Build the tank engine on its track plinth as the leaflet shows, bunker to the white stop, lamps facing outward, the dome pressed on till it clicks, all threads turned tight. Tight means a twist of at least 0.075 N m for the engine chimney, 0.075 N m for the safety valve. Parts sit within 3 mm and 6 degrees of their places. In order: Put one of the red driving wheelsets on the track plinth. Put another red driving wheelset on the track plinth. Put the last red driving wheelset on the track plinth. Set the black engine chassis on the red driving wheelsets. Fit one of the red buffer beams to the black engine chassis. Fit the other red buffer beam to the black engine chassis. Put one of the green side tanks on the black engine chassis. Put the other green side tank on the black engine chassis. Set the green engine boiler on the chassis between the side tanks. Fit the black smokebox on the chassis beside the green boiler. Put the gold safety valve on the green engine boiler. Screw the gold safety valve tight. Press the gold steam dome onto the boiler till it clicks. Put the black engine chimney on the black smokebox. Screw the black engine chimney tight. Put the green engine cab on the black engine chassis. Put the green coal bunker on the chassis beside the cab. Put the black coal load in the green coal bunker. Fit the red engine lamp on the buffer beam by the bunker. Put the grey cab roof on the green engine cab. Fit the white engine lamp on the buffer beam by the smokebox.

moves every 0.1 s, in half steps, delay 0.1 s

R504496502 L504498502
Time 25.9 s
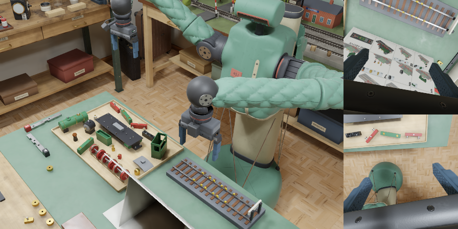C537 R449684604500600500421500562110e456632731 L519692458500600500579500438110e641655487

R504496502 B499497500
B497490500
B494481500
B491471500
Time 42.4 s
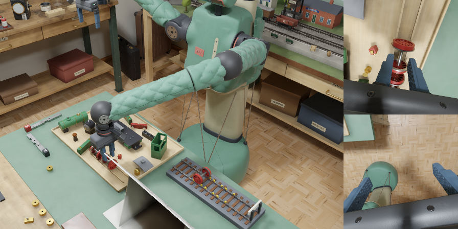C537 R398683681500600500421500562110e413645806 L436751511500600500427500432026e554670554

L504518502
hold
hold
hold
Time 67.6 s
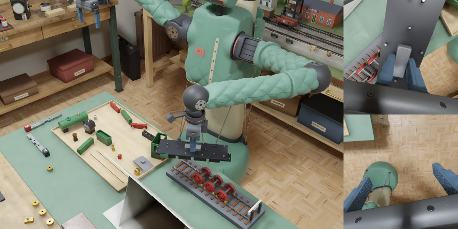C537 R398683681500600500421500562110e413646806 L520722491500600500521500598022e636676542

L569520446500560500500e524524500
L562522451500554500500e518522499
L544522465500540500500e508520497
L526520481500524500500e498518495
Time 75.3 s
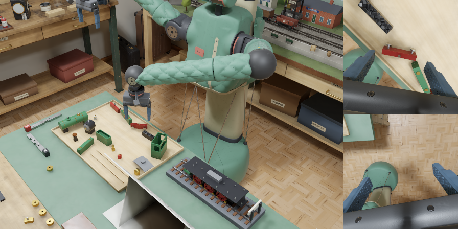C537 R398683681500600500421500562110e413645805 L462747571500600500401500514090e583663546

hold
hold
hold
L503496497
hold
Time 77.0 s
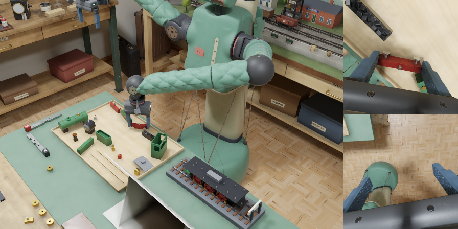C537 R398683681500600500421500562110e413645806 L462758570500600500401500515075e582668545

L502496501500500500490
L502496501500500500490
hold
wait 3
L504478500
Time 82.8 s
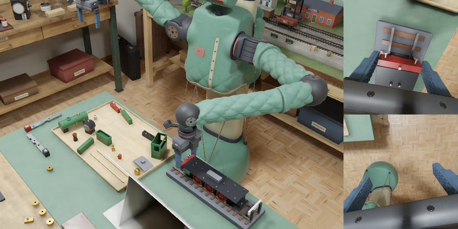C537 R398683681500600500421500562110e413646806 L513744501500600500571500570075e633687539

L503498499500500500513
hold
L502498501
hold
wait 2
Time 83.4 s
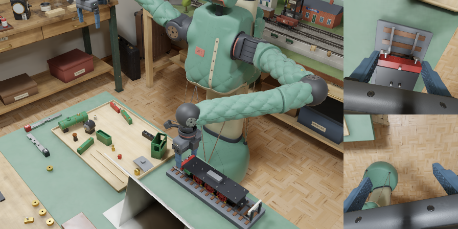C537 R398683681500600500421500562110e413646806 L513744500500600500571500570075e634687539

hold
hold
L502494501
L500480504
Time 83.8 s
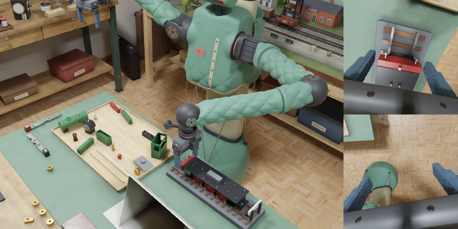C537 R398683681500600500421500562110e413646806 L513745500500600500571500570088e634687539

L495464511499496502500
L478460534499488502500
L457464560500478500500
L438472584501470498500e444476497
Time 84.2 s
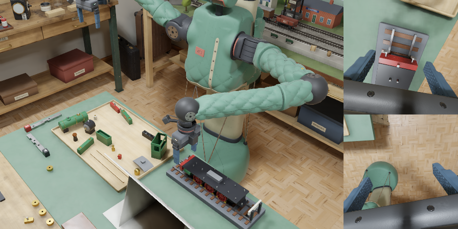C537 R398683681500600500421500562110e413646806 L511739503499600499568501573088e633685539

L428480595500464500497e435474497
L425486602500462500500e431478497
L424492604502460501500e428480498
L425496602502460501500e421482499
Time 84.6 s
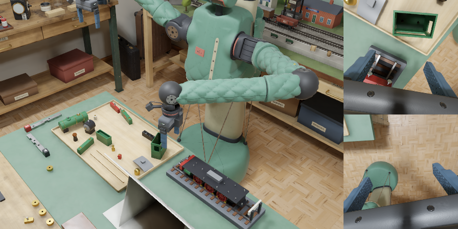C537 R397683681500600500421500562110e413646806 L498735520500600499550501586088e621679539

L425498602502462501500e418482502
L425500602499462502500e414482505
L425502602499460502500e411484508
L426504600502460501500e407486510
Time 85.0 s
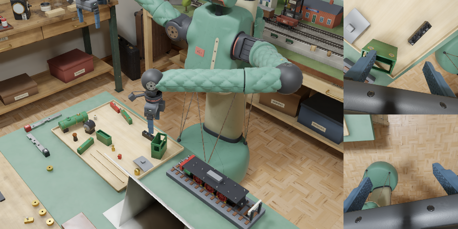C537 R397683681500600500421500562110e413645806 L479735545500600499520501598085e605674540

L428506599502462501500e403486515
L427506601500462500500e399484520
L425508602500462500500e395488522
L426510600501462503500e395492527
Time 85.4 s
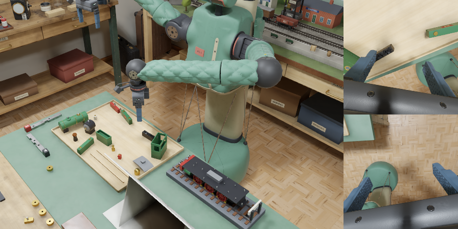C537 R397683681500600500421500562110e413645806 L462737567501600500490500599085e586669544

L425514602501460503500e393494532
L426516600500460500500e390494538
L426516600500462500500e391496542
L433520595499464502500
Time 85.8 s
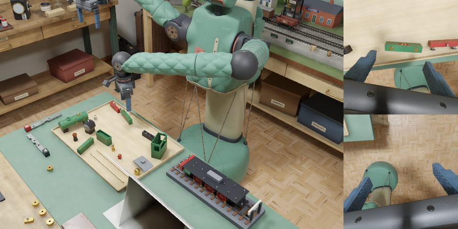C537 R397683681500600500421500562110e413645805 L446740589501600500461500592085e565666551

L443524582501468503500
L461524557501478503500
L478522534500488500500
L491512516500494500500
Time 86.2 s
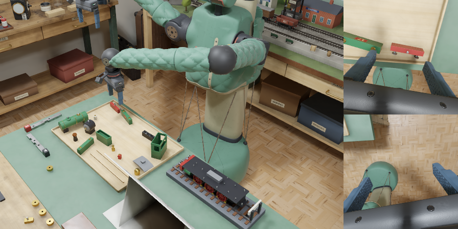C537 R397683681500600500421500562110e413645805 L433746607500600500441500581085e548665559

hold
hold
hold
hold
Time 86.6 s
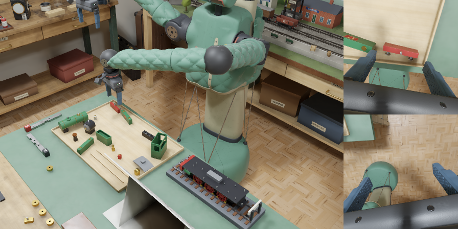C537 R398683681500600500421500562110e413645805 L431748609500600500439500579085e545666560

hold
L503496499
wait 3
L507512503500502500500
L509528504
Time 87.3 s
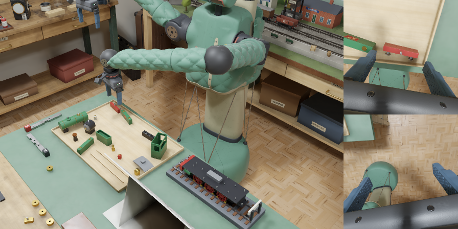C537 R398683681500600500421500562110e413645805 L431747608500600500439500579085e545666560

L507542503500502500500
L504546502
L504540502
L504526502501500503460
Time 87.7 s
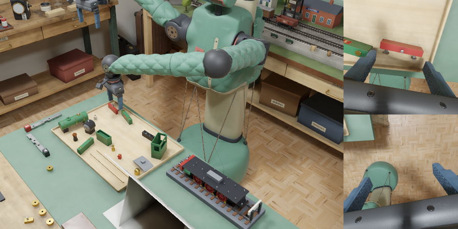C537 R398683681500600500421500562110e413645805 L432755609500600500440500580085e544670559

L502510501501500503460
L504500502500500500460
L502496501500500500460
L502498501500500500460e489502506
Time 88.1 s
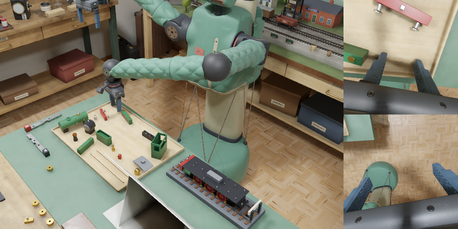C537 R398683681500600500421500562110e413645805 L432760609500600500440500580049e544672558

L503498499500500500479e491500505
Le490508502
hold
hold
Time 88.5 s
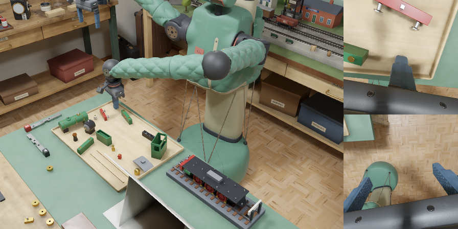C537 R397683681500600500421500562110e413645805 L432760609500600500440500580000e544671558

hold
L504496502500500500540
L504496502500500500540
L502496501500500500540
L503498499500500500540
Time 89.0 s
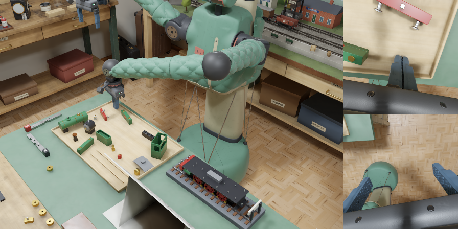C537 R397683681500600500421500562110e413645805 L432760609500600500440500580001e544672558

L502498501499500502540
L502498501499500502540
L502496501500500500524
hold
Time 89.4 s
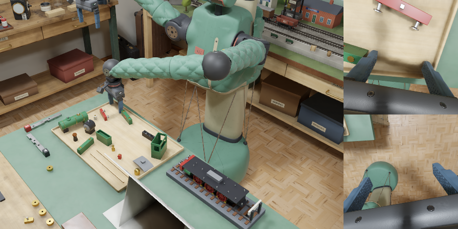C537 R398683681500600500421500562110e413645805 L432760609500600500440500580086e544671558

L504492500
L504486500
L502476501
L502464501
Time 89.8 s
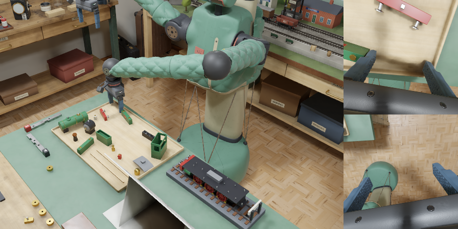C537 R397683681500600500421500562110e413645805 L432758609500600500440500580086e544671558

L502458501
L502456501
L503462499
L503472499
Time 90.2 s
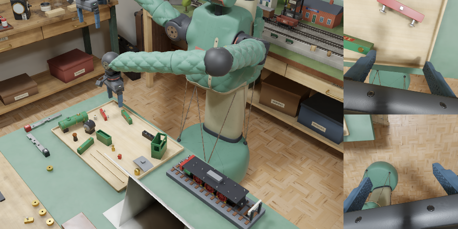C537 R398683681500600500421500562110e413645805 L432750609500600500440500580086e545668559

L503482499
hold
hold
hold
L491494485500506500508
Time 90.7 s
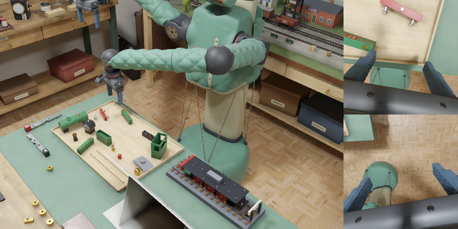C537 R397683681500600500421500562110e413645805 L432747609500600500440500580086e546666559

L476490465500512500500
L461490445500518500500
L453492435500522500500
L461500447499518502500e470526508
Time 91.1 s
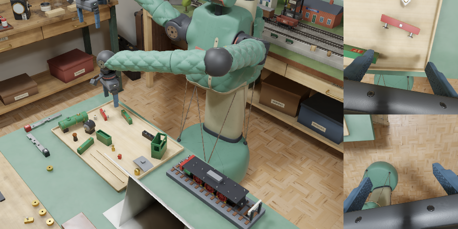C537 R398683681500600500421500562110e413645805 L427746602500600500447500585094e544669559

L473506463499512502500
L490504482
hold
hold
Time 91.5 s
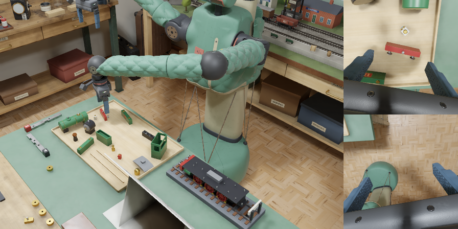C537 R397683681500600500421500562110e413645805 L420747593500600500456500590094e541672560

L502496501
hold
hold
L502512505
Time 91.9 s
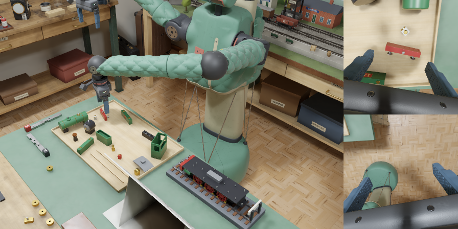C537 R397683681500600500421500562110e413645805 L420747593500600500456500590094e541672560

L502528510
L503542508
L503546503
L504540502
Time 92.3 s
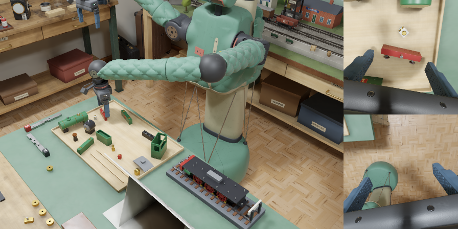C537 R397683681500600500421500562110e413645805 L420755595500600500456500590094e540675560

L502524501500500500460
L502512501500500500460
L504502502500500500460
L504496502500500500460
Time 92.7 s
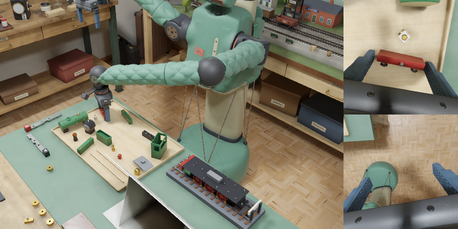C537 R398683681500600500421500562110e413645805 L420760595500600500456500590091e539678559

L502496501500500500490
L503496499500500500490
L503496499499500502490
hold
hold
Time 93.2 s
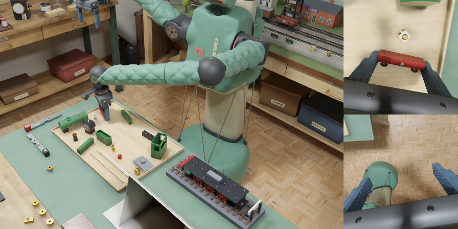C537 R397683681500600500421500562110e413645805 L420760595500600500456500590076e539678559

hold
hold
L504478500500502500500
L511456494
L533442471500506500500
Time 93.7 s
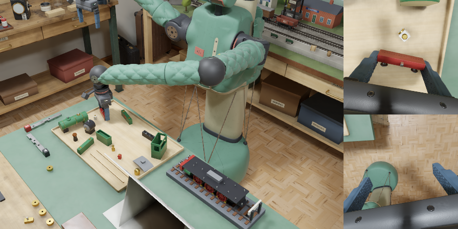C537 R397683681500600500421500562110e413645805 L420759595500600500456500590076e540677559

L555440446500514500500
L573442426500518500500e570484468
L583452419501520498500e577490467
L589458415501522498500e584496466
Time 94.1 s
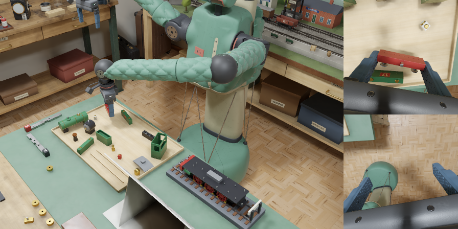C537 R398683681500600500421500562110e413645805 L430747584499600500464500593076e552672554

L589464415500522500500e585502468
L588466413500522500500
L592468410500522500500
L591472412501522498500
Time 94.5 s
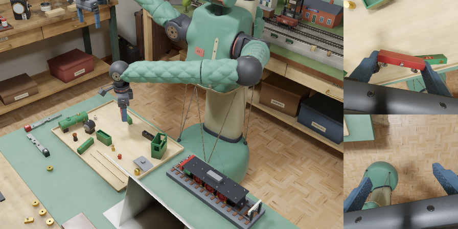C537 R398683681500600500421500562110e413645806 L449739565499600500480500598076e574671546

L594474411499522497500e583512481
L592476410498522499500e581508486
L592476410500522500500e580510488
L594480411500522500500e579516490
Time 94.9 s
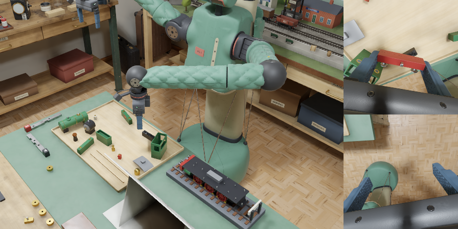C537 R398683681500600500421500562110e413645806 L466734548500600500495500600076e595672541

L591482412500522500500e571518493
L593484408500522500500e571520495
L591484412500522500500e563518498
L594486409498522499500
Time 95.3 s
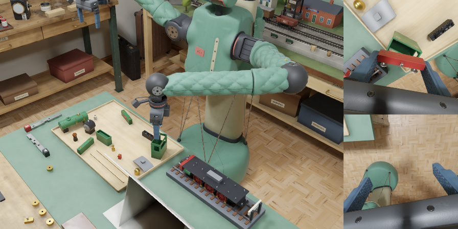C537 R398683681500600500421500562110e413645806 L488730526499600500514500599076e614675540

L594488411498522499500
L594488409498522499500
L591490412500522500500e545516503
L592492410501522498500e540512505
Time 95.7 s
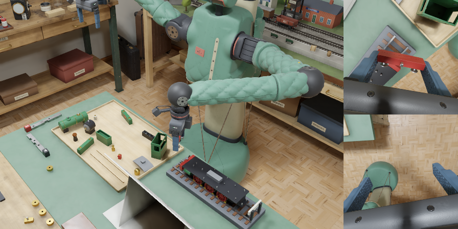C537 R398683681500600500421500562110e413646806 L508728506500600500531500595076e630679540

L594494409500522500500e536516503
L594496409498524499500e533516504
L591498412498524499500
L591500412498522499500
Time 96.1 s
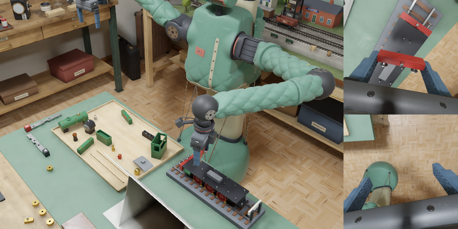C537 R398683681500600500421500562110e413646806 L528727485500600500547500588076e641682542

L592504410500522500500
L591512412500522500500e509514500
L587518415498522499500
L583526419498520499500
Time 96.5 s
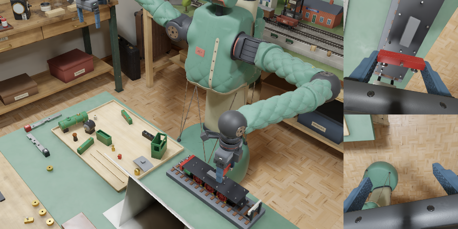C537 R398683681500600500421500562110e413646806 L547729466500600501561499579076e647686543

L570538433498516499500
L545540459498510499500
L523536480498506499500
L507518494
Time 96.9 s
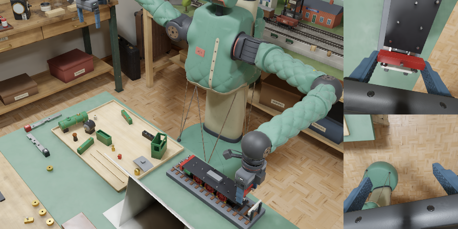C537 R398683681500600500421500562110e413646806 L561736452500600500570500572076e649690542

hold
hold
hold
hold
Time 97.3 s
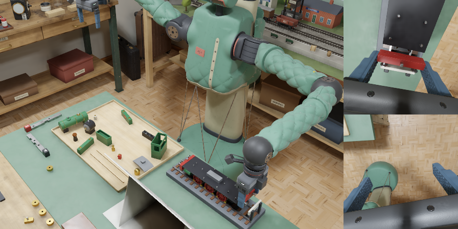C537 R398683681500600500421500562110e413646806 L563740450501600500571500570076e649691542

L498496504
L498496505
hold
hold
hold
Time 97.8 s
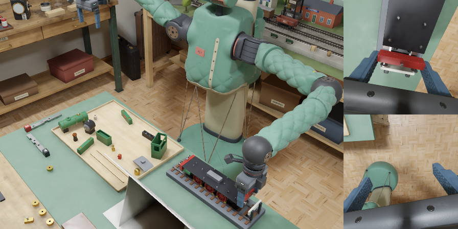C537 R398683681500600500421500562110e413646806 L562740450501600500571500570076e649691542

L499498502
L498504504
L498506505
L498506508
L498506508
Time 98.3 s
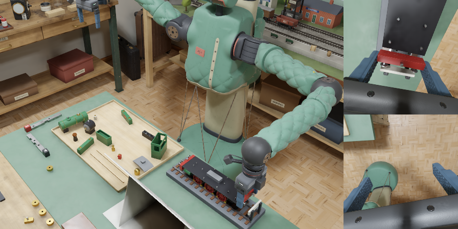C537 R398683681500600500421500562110e413646806 L562741451501600500571500570076e649692542

L500506504501500503500
L499506502
L499508502500500500500
L500508504
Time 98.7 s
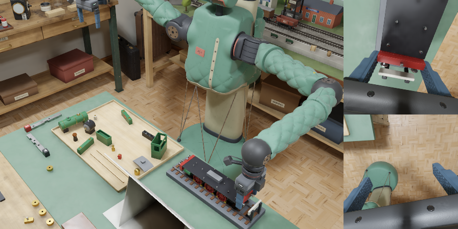C537 R398683681500600500421500562110e413646806 L561743451500600500571500570076e650693542

L500508504
L501508503
L499508502
L501504503
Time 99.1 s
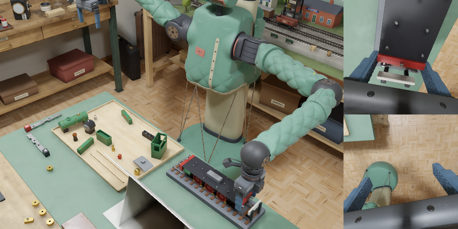C537 R398683681500600500421500562110e413646806 L561746451500600500571500570076e650694542

L501496503
hold
hold
hold
hold
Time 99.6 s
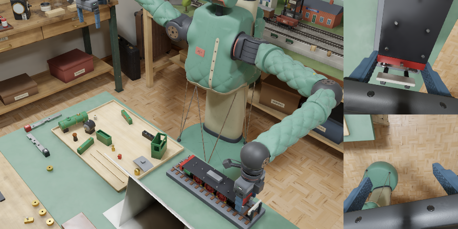C537 R398683681500600500421500562110e413646806 L561746451500600500571500570076e650694542

hold
L499496502500500500512
hold
hold
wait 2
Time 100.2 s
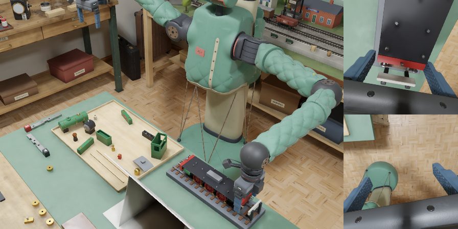C537 R398683681500600500421500562110e413646806 L561746451500600500571500570088e650694542

L500480504
L497460507
L481440527500502500500
L460432550
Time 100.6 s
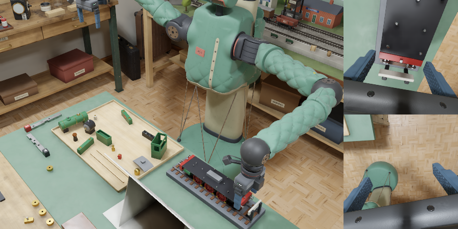C537 R398683681500600500421500562110e413646806 L561743452500600500571500570088e650693542

L440438574500504500500
L426454589500506500500e481478498
L418468597500506500500e476482495
L416478602500506500460e470486493
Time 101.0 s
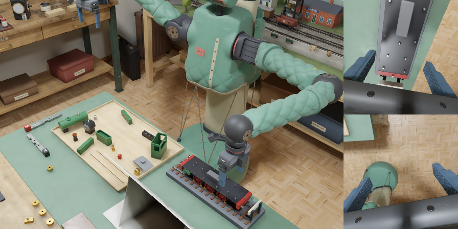C537 R398683681500600500421500562110e413646806 L549731466500600500573500568088e649688543

L419488601500506500460e467492491
L418490599502506501460e460490491
L417494600502504501471e454488490
L418498599502504501500e450488490
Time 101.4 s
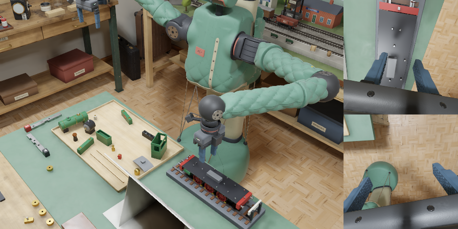C537 R398683681500600500421500562110e413646806 L529728490500600500576500565040e645685542

L416502602502506501500e446492488
L417504600500506500500e440492488
L420506598500506500500e432488489
L419506599502506501500
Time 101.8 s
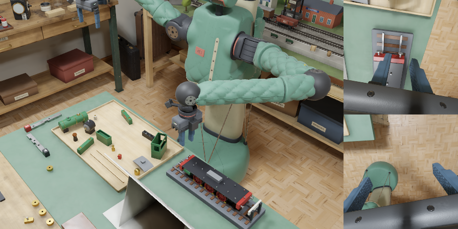C537 R398683681500600500421500562110e413646806 L513729510500600499578500562034e635682541

L417506600502506501500
L418510599e420494492
L421512596501504503500e417492495
L419514599501506503500e411494497
